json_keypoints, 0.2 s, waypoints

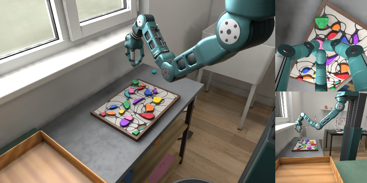R 584 -187 939, 0 0 -100, -100 3 0, 7, tips 0 -12 153, 10 6 152, -10 6 152. Base. Camera -17 576 1447, 49 -65 -58, -80 -60 -1
{"arm": {"points": [584.2, -186.7, 1059.0, 597.4, -187.1, 939.0, 570.9, -186.2, 939.0], "thumb": [0.0, -11.9, 152.6], "index": [10.0, 5.7, 152.3], "middle": [-9.8, 5.6, 152.4]}, "base": [0.0, 0.0, 0.000]}

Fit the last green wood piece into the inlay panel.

{"arm": {"points": [584.3, -186.7, 1058.7, 610.0, -187.5, 938.7, 558.5, -185.8, 938.7], "thumb": [0.0, -25.2, 152.6], "index": [21.7, 12.9, 152.3], "middle": [-22.0, 12.8, 152.4]}}
